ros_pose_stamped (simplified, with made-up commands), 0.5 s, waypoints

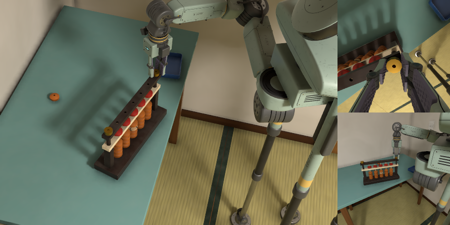R 555 -265 972, 0 0 -100, -91 -42 -1, 26. Base. Camera 886 1045 2300, -19 -63 -75, -98 21 7
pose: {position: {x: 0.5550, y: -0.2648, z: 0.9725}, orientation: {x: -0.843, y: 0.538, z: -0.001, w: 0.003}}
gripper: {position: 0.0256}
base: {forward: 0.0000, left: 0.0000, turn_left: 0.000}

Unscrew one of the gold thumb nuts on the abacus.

pose: {position: {x: 0.5536, y: -0.2651, z: 0.9727}, orientation: {x: -1.000, y: 0.030, z: 0.001, w: 0.001}}
gripper: {position: 0.0196}
base: {forward: -0.0003, left: 0.0003, turn_left: -0.001}
